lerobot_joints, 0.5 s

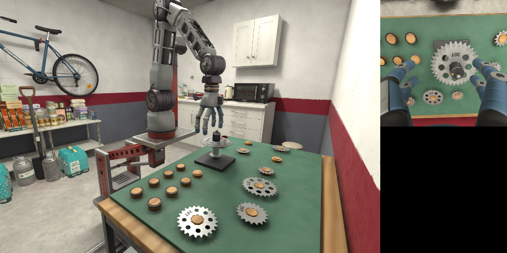R joints 8 5 134 1 42 -99, 636 -48 180, -2 1 -100, 0 100 1, 107, tips 19 -61 147, 18 62 147, -18 62 147, -18 -62 147. Torso joints 391. Camera 994 -657 359, -59 77 -24, 80 61 1
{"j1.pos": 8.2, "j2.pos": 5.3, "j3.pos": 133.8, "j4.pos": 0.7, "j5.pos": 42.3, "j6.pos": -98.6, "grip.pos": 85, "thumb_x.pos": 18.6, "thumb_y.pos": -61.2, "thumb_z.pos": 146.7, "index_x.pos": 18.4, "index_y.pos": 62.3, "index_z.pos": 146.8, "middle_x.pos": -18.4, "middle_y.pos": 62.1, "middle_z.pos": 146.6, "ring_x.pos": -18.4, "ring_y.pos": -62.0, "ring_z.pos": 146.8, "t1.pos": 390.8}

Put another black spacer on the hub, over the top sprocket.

{"j1.pos": 25.6, "j2.pos": 6.8, "j3.pos": 140.3, "j4.pos": -0.2, "j5.pos": 33.2, "j6.pos": -115.3, "grip.pos": 61, "thumb_x.pos": 18.5, "thumb_y.pos": -48.7, "thumb_z.pos": 146.8, "index_x.pos": 18.4, "index_y.pos": 41.1, "index_z.pos": 146.8, "middle_x.pos": -18.4, "middle_y.pos": 40.3, "middle_z.pos": 146.5, "ring_x.pos": -18.4, "ring_y.pos": -40.3, "ring_z.pos": 146.7, "t1.pos": 390.8}
